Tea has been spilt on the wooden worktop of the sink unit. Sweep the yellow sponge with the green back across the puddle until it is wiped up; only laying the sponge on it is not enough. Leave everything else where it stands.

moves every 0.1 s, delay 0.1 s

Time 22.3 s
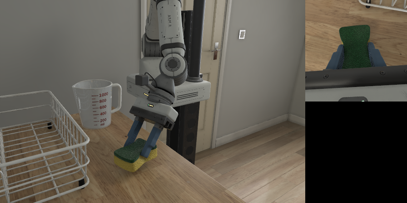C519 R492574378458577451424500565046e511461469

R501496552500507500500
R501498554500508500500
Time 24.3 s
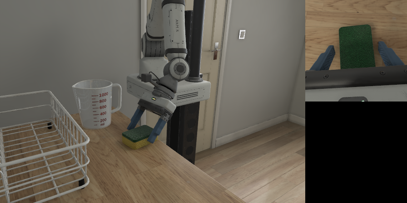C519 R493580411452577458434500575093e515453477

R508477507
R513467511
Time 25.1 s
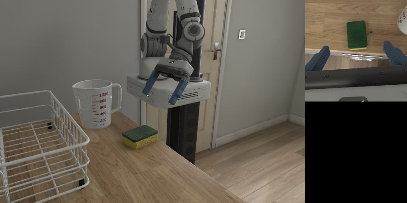C519 R507553423452577458434500575110e518436502

R508487506
R503495502
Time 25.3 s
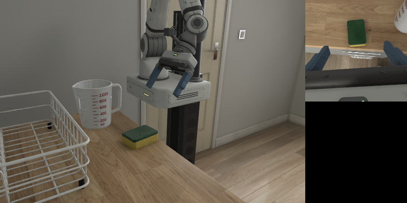C519 R509548425452577458434500575110e517434507

hold
hold
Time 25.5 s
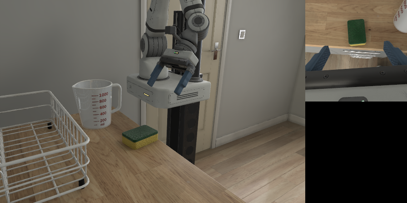C519 R510548426452577458434500575110e517433509

hold
hold
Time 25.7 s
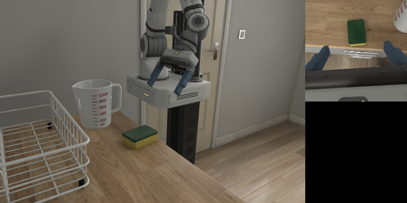C519 R510548426452577458434500575110e517433509

hold
hold
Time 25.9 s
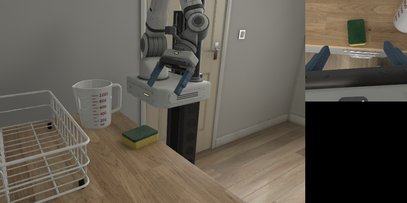C519 R510548426452577458434500575110e517433509

hold
hold
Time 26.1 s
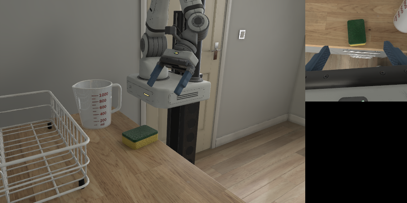C519 R510548426452577458434500575110e517433509

hold
hold
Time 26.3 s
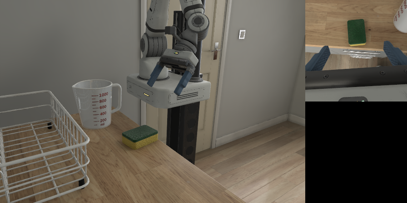C519 R510548426452577458434500575110e517433509

hold
hold
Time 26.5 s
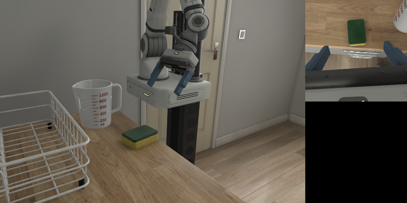C519 R510548426452577458434500575110e517433509

hold
hold
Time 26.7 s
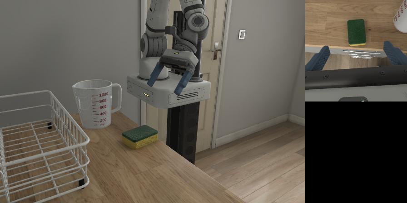C519 R510548426452577458434500575110e517433509

done
